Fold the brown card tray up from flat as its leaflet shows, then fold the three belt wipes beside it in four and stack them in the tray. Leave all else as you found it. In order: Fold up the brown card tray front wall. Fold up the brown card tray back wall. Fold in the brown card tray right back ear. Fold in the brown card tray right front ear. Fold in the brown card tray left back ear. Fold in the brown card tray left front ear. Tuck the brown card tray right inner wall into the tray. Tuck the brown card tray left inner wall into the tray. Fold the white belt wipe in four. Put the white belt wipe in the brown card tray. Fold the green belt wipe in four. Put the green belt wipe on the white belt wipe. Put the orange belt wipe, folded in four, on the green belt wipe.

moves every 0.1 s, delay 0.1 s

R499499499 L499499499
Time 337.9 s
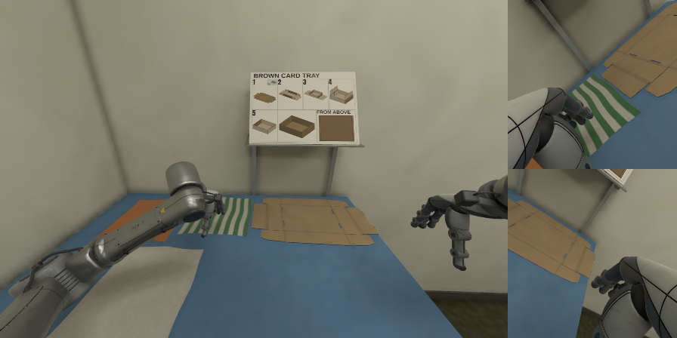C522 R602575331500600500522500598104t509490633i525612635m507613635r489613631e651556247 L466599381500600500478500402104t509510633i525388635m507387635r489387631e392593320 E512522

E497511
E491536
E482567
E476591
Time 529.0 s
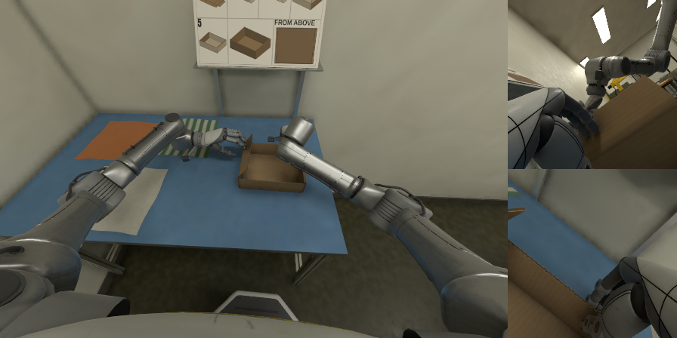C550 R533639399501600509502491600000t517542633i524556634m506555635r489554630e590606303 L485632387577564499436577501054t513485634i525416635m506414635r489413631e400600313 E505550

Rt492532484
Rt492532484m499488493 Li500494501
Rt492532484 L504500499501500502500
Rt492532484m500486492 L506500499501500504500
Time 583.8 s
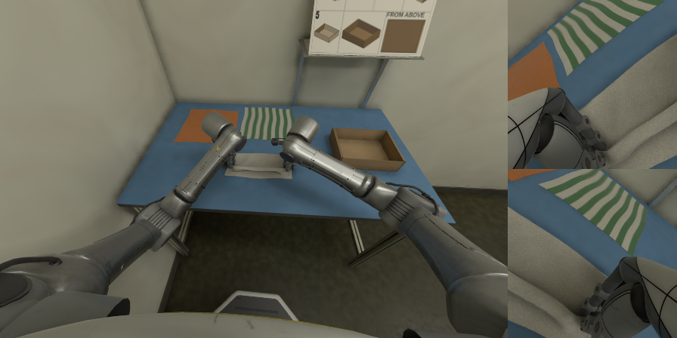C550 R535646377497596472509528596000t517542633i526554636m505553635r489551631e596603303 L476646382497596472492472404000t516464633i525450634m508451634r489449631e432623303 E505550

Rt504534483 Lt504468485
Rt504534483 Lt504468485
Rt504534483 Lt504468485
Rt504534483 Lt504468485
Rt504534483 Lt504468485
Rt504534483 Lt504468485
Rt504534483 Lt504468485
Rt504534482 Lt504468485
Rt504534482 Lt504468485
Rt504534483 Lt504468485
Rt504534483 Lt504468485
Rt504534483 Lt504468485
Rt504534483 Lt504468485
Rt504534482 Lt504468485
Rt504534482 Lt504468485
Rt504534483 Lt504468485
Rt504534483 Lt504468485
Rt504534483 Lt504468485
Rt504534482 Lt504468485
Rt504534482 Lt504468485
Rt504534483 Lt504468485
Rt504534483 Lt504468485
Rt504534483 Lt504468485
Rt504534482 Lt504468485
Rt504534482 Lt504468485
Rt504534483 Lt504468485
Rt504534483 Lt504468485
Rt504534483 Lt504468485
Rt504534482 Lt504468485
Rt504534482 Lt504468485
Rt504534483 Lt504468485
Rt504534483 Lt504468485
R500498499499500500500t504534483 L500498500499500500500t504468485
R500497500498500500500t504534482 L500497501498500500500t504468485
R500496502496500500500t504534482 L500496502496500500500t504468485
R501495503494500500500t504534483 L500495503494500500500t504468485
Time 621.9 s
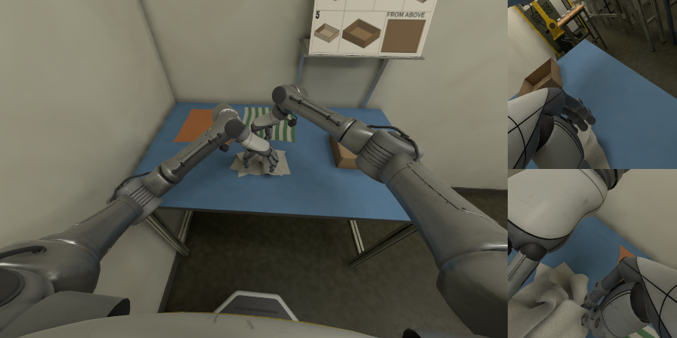C550 R508633398500600498400500509000t518547632i526559636m506543631r489551632e577576324 L505634367500600500400500509079t511497634i525401635m507402636r489401631e420609315 E505550

Rt504532482 L503505503500498500500t501495500i500506500m500505500
Rt504532482 L504507505500497500500t501495500i500506500m500505500r500505500
Rt504532482 L505509507500496500500t501495500m500505500r500505500
Rt504532482 L506509507500496500500t500497500m500501500
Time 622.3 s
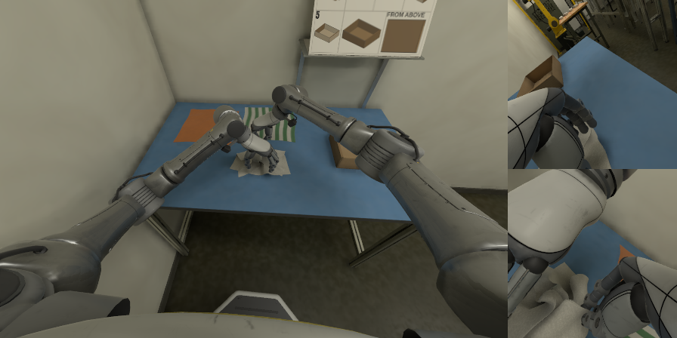C550 R508633398500600498400500509000t518547632i526559636m506543631r489551632e577576324 L506637369500600500400500506065t512490634i525409635m507408635r489407631e422610315 E505550

Rt504532482 L505510506501497500500t501489500i500507500m500503500
Rt504532482 L503511505501498500500t500499500i500501500m500500501
Rt504532482 L502511503500498500500i500499500m500501500
Rt504532482 L502509501
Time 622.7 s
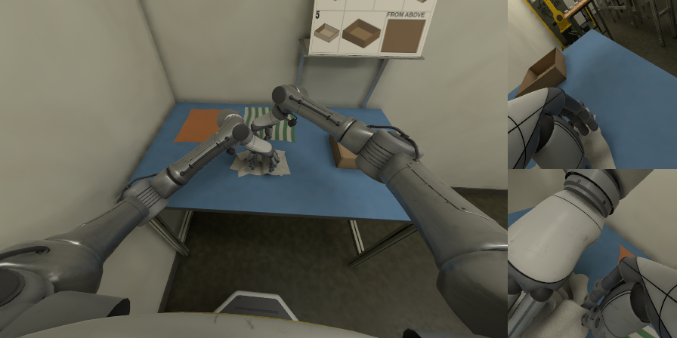C550 R508633398500600498400500509000t518547632i526559636m506543631r489551632e577576324 L508642372500600500400500501056t513484634i525413635m507410636r489410631e424611314 E505550

Rt504532482 L501506501501499500500
Rt504532482 L500506500
Rt504532482 L500506499
Rt504532482 L500506499
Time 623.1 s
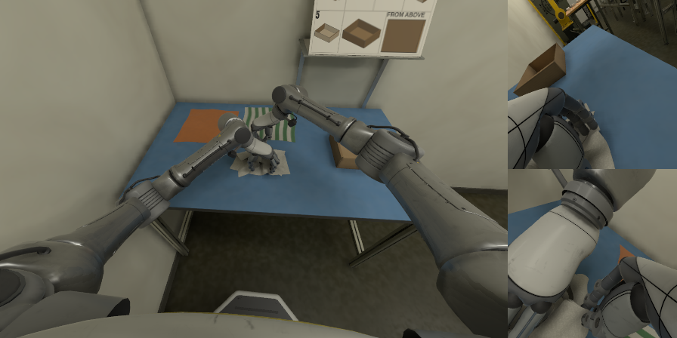C550 R508633398500600498400500509000t518547632i526559636m506543631r489551632e577576324 L508646373500600500400500500060t512487634i525411635m507411635r489410631e425612313 E505550

Rt504532482 L500504499
Rt504532482 L500503499
Rt504532482 L500502499
Rt504532482 L500502499
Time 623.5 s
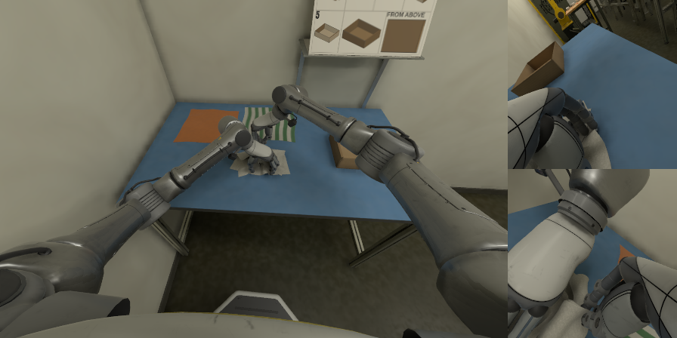C550 R508633398500600498400500509000t518547632i526559636m506543631r489551632e577576324 L508647373500600500400500500060t512487634i525412635m507411635r489410631e425612313 E505550

Rt504532482 Li500499500
Rt504532482 Lm500499501
Rt504532482 L500502499
Rt504532482
Rt504532482 Li500498501
Rt504532482 Lt500497500i500503500m500502500r500503500
Rt504532482 L499502499t501495500i500505500m500505500r500505500
Rt504532482 Lr500505500
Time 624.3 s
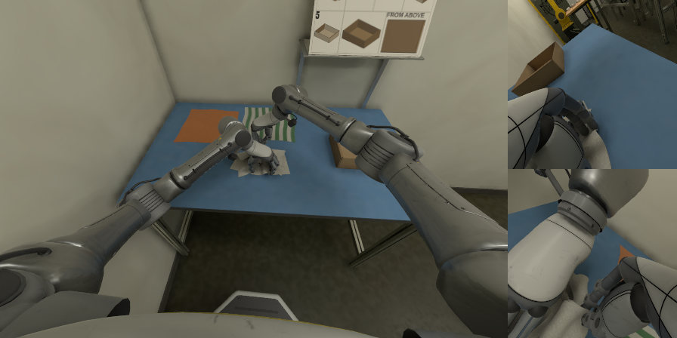C550 R508633398500600498400500509000t518547632i526559636m506543631r489551632e577576324 L509647373500600501400500500059t512487634i525412635m507412635r489411631e425612313 E505550

Rt504532482 L497502499i500505500r500505500
Rt504532482 Lt501495500i500505500m500505500r500505500
Rt504532482 L496502499r500505500
Rt504532482 L496502499t501496500i500505500m500504500r500505500
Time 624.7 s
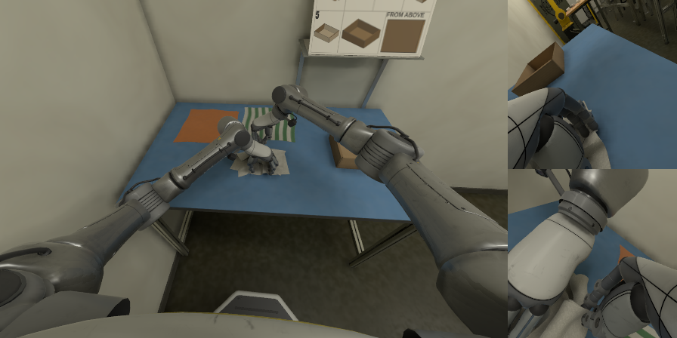C550 R508633398500600498400500509000t518547632i526559636m506543631r489551632e576576324 L508647373500600501400500500053t513484634i525414636m507416635r489418632e424612313 E505550

Rt504532482 L496502499t501496500m500504500r500505500
Rt504532482 L496502499t501496500i500505500m500505500r500505500
Rt504532482 L496502499t501496500r500505500
Rt504532482 L496502499t501496500i500505500m500505500r500505500
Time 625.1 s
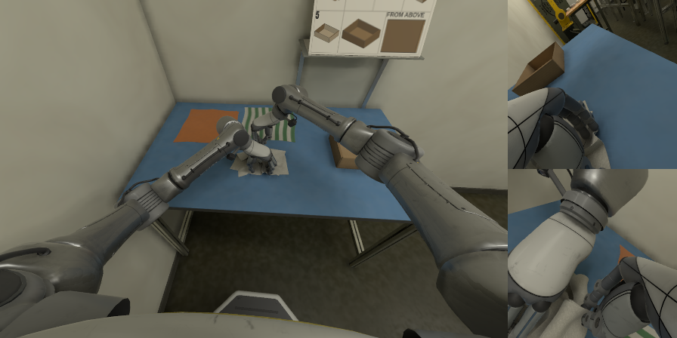C550 R508633398500600498400500509000t518547632i526559636m506543631r489551632e576576324 L507647373500600501400500500047t513481634i525415636m507419635r489424632e423612313 E505550

Rt504532482 L496502499t501496500i500506500m500505500r500506500
Rt504532482 L496502499t501496500m500505500r500506500
Rt504532482 L496503499t501496500i499507500m500505500r500506500
Rt504532482 L495503499t501496500i499507499m500506499r500506500
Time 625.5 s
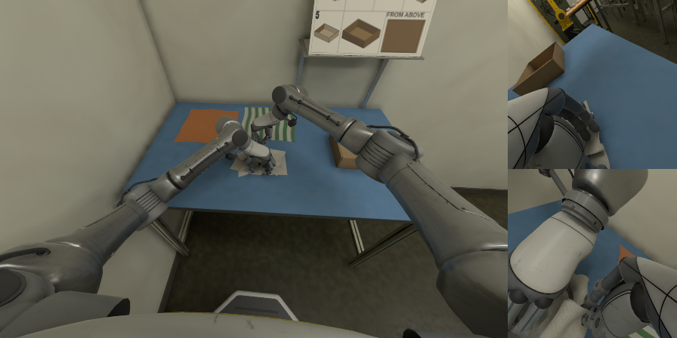C550 R508633398500600498400500509000t518547632i526559636m506543631r489551632e576576324 L506647373501600501400501500041t514477634i525418636m507422636r489431632e423612313 E505550

Rt504532482 L495503499t501496500i499508499r499506500
Rt504532482 L495503499t501496500i500502499m500500499r499506500
Rt504532482 L496502499t501496500m500498500r500506500
Rt504532482 L496502499t501496500r500506499
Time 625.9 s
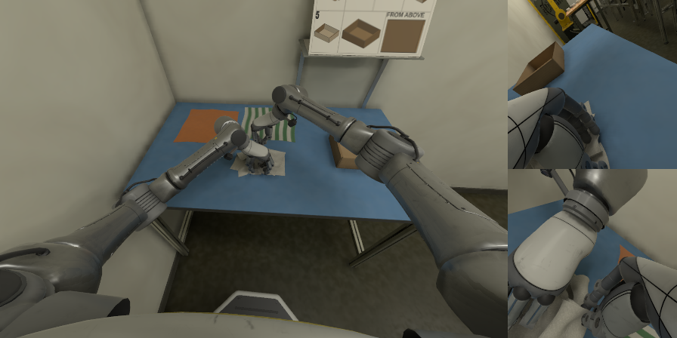C550 R508633398500600498400500509000t518547632i526559636m506543631r489551632e577576324 L505647373500600501400500500034t515472634i525421635m507425635r488438632e422612313 E505550

Rt504532482 L496502499t501496500i499500500r500507499
Rt504532482 L496502499t501496500r500506499
Rt504532482 L496502499r500506500
Rt504532482 Lt501497500
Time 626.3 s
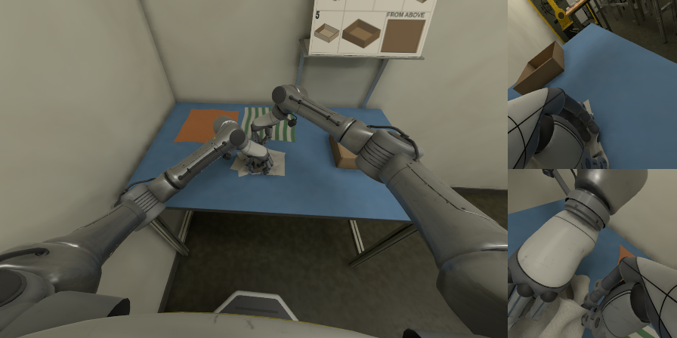C550 R508633398500600498400500509000t518547632i526559636m506543631r489551632e577576324 L504647373500600501400500500031t516468634i524419635m507422635r488446631e421612312 E505550

Rt504532482 L497502499t500497500m499500500
Rt504532482 L496502499t500497500i501500500
Rt504532482 Lt501497500
Rt504532482 Lt500497500m500501500
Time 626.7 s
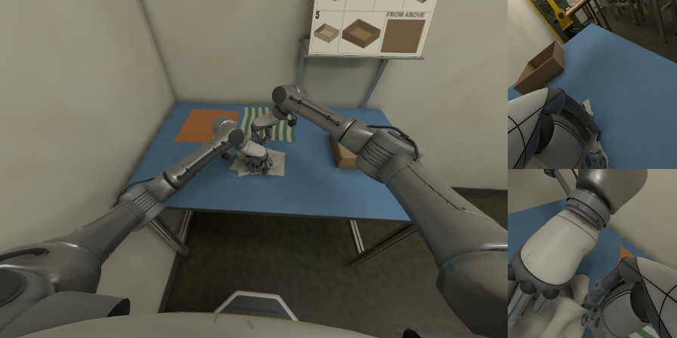C550 R508633398500600498400500509000t518547632i526559636m506543631r489551632e577576324 L503647374500600501400500500029t516465634i525419635m506420635r488448632e421612312 E505550

Rt504532482 Lt500497500m500501500
Rt504532482 Lt501496500
Rt504532482 Lm500501500
Rt504532482 Lt501496500
Rt504532482 L499503498t501495500m500501500
Rt504532482 Lt501495500
Rt504532482 Lt501494500
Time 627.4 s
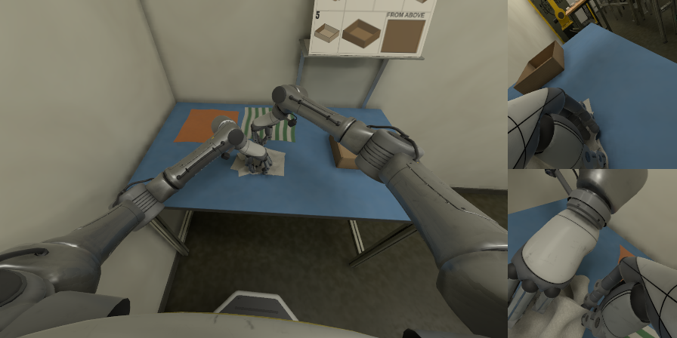C550 R508633398500600498400500509000t518547632i527559636m506543631r489551632e577576324 L503647374500600501400500500026t516461635i525419635m507419636r488448632e421612312 E505550

Rt504532482
Rt504532482 Lt502485495i499508499m500505499r500478500
Rt504532482 Lt504470487i498517497m500510498
Rt504532482 Lt506459478i498523494m500513496r500484499
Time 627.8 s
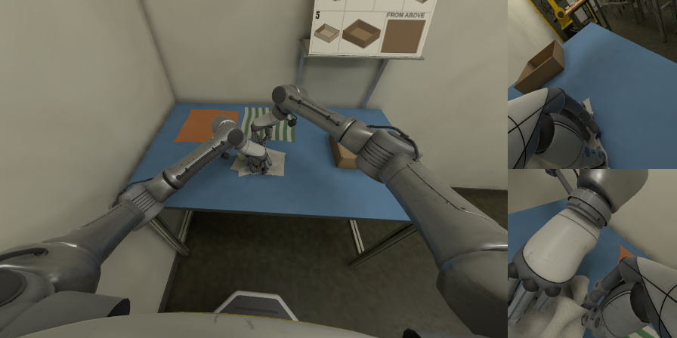C550 R508633398500600498400500509000t518547632i527559636m506543631r489551632e577576324 L503647374500600501400500500015t518454634i525423635m506422635r488437632e421612312 E505550

Rt504532482 Lt503473484
Rt504532482 Lt501485490i499515495m500507498r501500500
Rt504532482 Lt500486491r500501500
Rt504532482 Lt500485491
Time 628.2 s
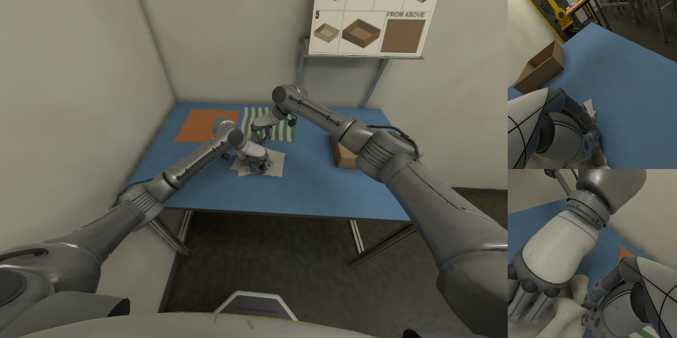C550 R508633398500600498400500509000t518547632i527559637m506543631r489551632e577576324 L503648373500600501400500500000t522435626i525429634m507434632r489428631e421612312 E505550

R501499498t504532482 Lt500485491i498516495m500502500r500501500
Rt504532482 Lt500485491r500501500
Rt504532482 Lt501485491i498517495r500502500
Rt504532482 L499500498t501484490m500502499
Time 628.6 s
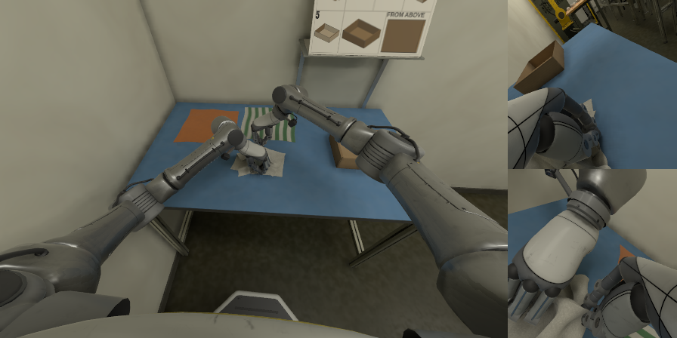C550 R508633398500600498400500509000t518547632i527559637m506543631r489551632e577576324 L503648373500600501400500500000t522435626i525428634m507435632r489429631e421612312 E505550

Rt504532482 Lt501484490i498518494
Rt504532482 L499500499t501484490i498519494r500501500
Rt504532482 Lt501484490m500502500
Rt504532482 L499500499t501484490
Rt504532482 L498500499t501484490r500501500
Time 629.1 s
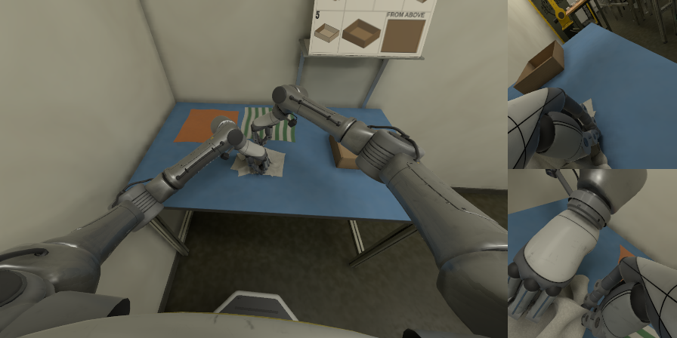C550 R508633398500600498400500509000t518547632i527559637m506543631r489551632e577576324 L502647373500600500400500500000t522433626i525427635m507437632r488431631e420612312 E505550

Rt504532482 Lt501484489i498520493
Rt504532482 Lt501484489i498521493
Rt504532482 Lt501484489
Rt504532482 Lt501484489
Rt504532482 L500499498t501484489
Rt504532482 Lt501484489
Rt504532482 Lt501484489r500501500
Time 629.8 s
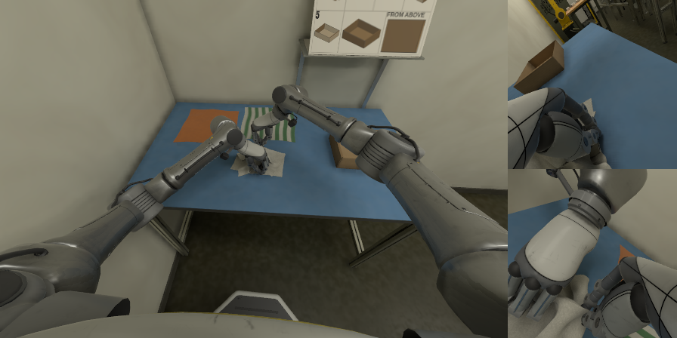C550 R508633398500600498400500509000t518547632i527559637m506543631r489551632e577576324 L502647373500600500400500500000t522433626i526427635m507437632r488432631e420612312 E505550

Rt504532482 Lt501484489
Rt504532482 Lt501484489
Rt504532482 Lt501484489
Rt504532482 Lt501484489
Rt504532482 Lt501485490
R500502499t504532482 L500499499t498497498i498515496m500497501r500497500
R500507500t504532482 L500498499t495522506i499503499m500490503r500492500
R500512501t504532482 L500497499t493536507i499495500m500485503r500490500
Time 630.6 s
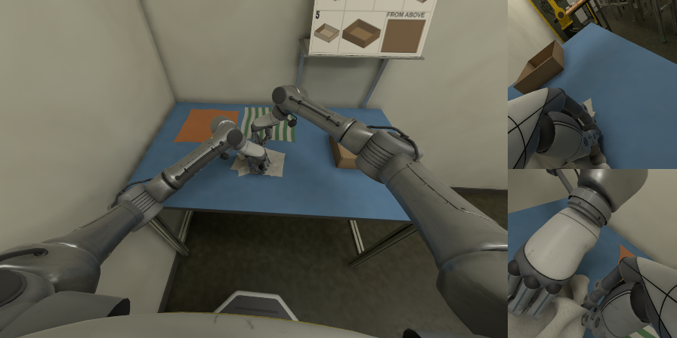C550 R508634398500600498400500509000t518547632i527559636m506543631r489551632e576576324 L502647373500600500400500500000t521438628i525429635m507434633r488429631e420612312 E505550

R501514501t504532482 L500496499t493539506i500492500m500488502r500492500
R501513501t504532482 L500495499i500493501
R500512501t504532482 L500493499
R501511501t504532482 L499490499
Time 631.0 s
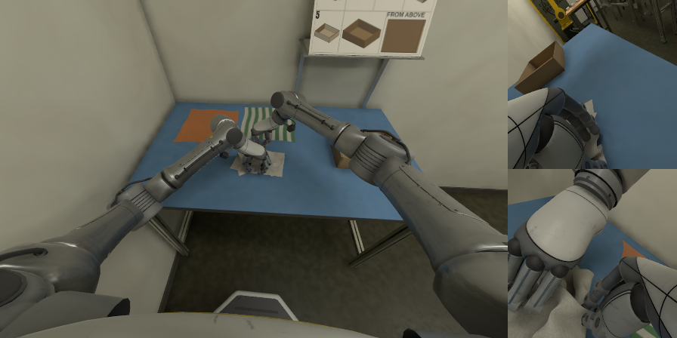C550 R508641399500600498400500509000t518547632i527559637m506543631r489551632e572579324 L502645373500600500400500500038t514476634i525422635m507422635r488421631e420611312 E505550

R501509501t504532482 L499488499
R500504500t504532482 L499491499
Rt504532482
Rt504532482
